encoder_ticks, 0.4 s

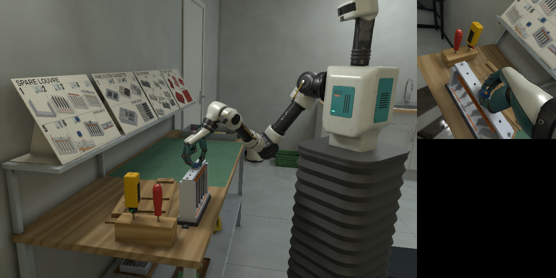R joints 13 27 118 21 -91 30, 479 -333 197, 4 13 -99, 96 -28 0, 17, tips 16 31 124, 23 62 125, 3 63 125, -10 42 56, -22 41 51. Torso joints 446. Base. Camera 1117 667 580, -56 -80 -23, -82 57 2
2194,2359,3387,2288,1015,2387,17,16,31,124,23,62,125,3,63,125,-10,42,56,-22,41,51,446,0,0,2048

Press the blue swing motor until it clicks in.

2196,2361,3389,2290,1011,2390,18,16,28,124,24,64,125,3,65,125,-10,42,56,-21,41,52,446,0,0,2048
